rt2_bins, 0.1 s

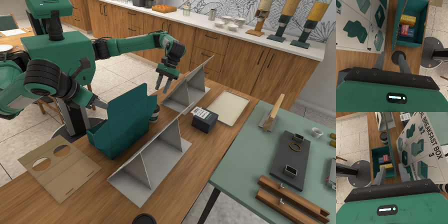R 723 -59 1125, -13 66 -74, 98 19 0, 39. L 656 284 1024, 9 -46 -88, -98 -20 0, 40. Base. Camera 1252 -244 1529, -55 55 -63, 65 75 8

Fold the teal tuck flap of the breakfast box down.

0 125 137 121 128 128 128 218 128 128 128 128 128 128 162 128 128 128
